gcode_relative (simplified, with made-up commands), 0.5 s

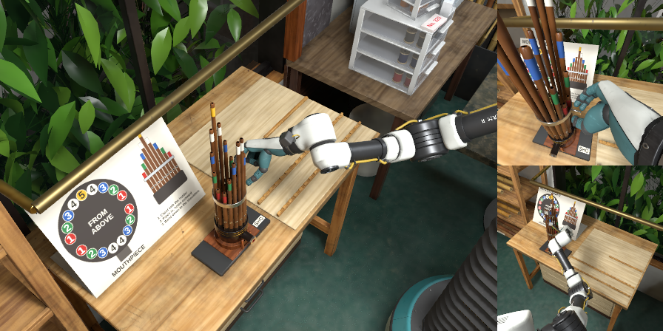R 605 -558 220, 58 11 -81, 27 -96 6, 18, tips 15 31 124, 24 63 125, 6 63 125, -10 41 63, -22 40 57. Base. Camera 1003 69 1136, -35 -54 -76, -84 55 0

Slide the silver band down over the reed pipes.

G91 G1 X-42.2 Y-12.7 Z3.0 A0.0 B0.0 C0.0 S17.8
M100 (ring) 0.0 -1.2 1.6
M100 (little) -0.1 -0.1 1.2
